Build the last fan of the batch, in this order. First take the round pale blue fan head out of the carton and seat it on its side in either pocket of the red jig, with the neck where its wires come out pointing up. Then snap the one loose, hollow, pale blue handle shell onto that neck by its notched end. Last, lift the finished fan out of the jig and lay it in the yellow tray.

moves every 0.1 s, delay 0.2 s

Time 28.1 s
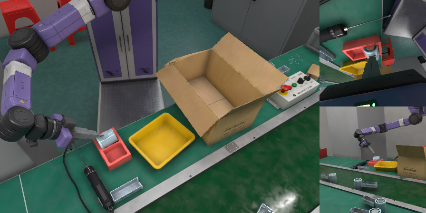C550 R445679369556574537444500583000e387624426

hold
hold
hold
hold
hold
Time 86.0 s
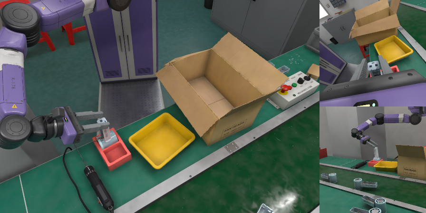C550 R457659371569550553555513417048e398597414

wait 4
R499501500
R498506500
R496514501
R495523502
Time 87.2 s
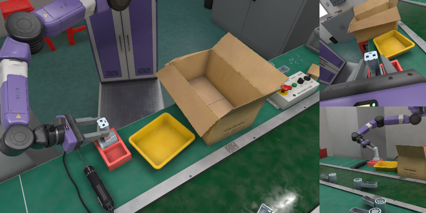C550 R455671371569549553555513418050e398603413

R498524503
R499516502
R500508502
R500502501
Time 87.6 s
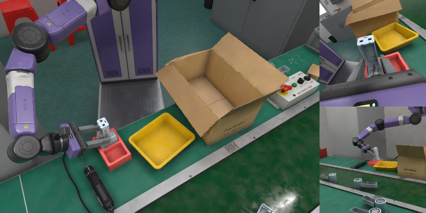C550 R454683372569549553555513418050e399612413

hold
R500499501500500500465
hold
hold
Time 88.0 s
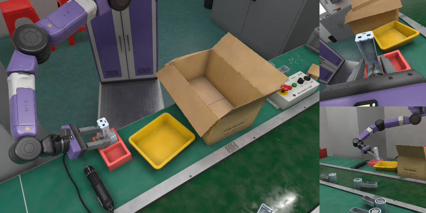C550 R453684372569549553555513417050e400613413

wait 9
R501498500
hold
hold
hold
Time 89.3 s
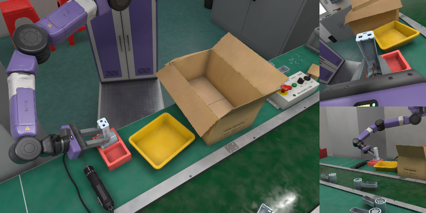C550 R454684372569549553555513417035e400613413

R500498501
hold
R500497500
hold
R500497501
R500497501
hold
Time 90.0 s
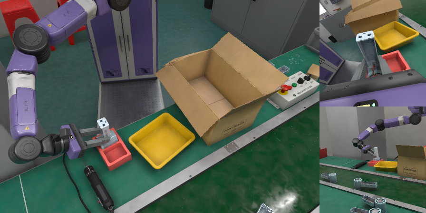C550 R454684372569549553555513417035e400613413

hold
R500495501
R500491501
R500488500
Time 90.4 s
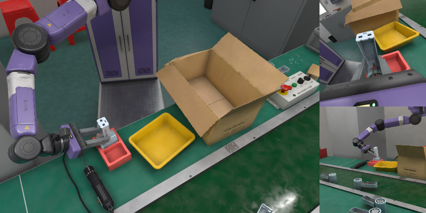C550 R454683372569549553555513417035e399613413

R501485500e499487500
R500481501
R501479501498499500500
R509478501493496501500
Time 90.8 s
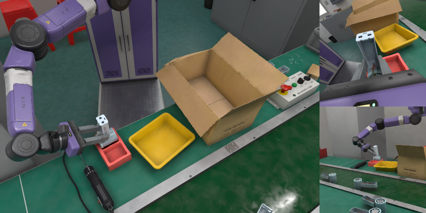C550 R454679372569549553555513417035e399609413

R519478501487493502500
R532482503485491502500
R542487504485490502500
R547493503484490503500
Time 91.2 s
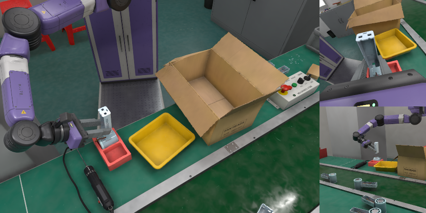C550 R458670373565556552560505420035e397599414

R547497503485490503500
R546500503486490503500
R546502503486489503500
R546502503486488503500
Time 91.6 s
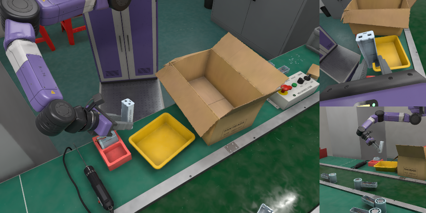C550 R477667374554570546572490431035e402588412

R545503503486488504500
R539503502487488504500
R530502502488487503500
R516500501489482498500
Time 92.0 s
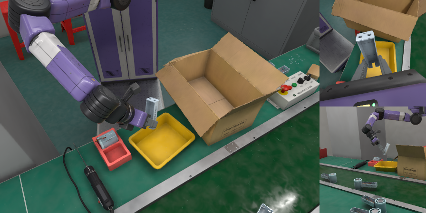C550 R498669375542582539584481449035e414582406

R505499501489477493500
R499499500488471488500
R499499500486466486500
R500499501485464485500
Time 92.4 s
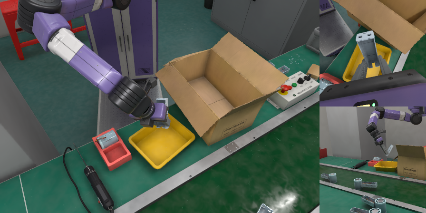C550 R506669376534587534593472478035e421581403

R500498501485463485500e495516499
R499498501485462486500
R500499501485463486500
R500499501486463486500
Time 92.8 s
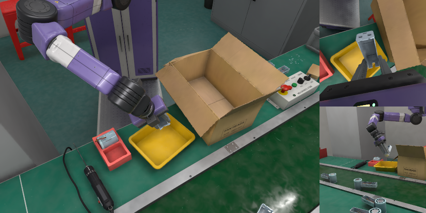C550 R506669376535587534581453536035e417588403

R500499501485462485500
R500499500485463485500
R500499501485463486500
R500498501485462486500
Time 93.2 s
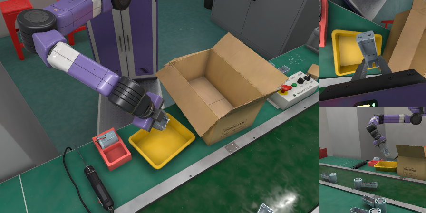C550 R506669376535587534534454582035e415596403

R500498500485462485500
R500499500486463485500
R500499501486464486500
R500499501488471489500
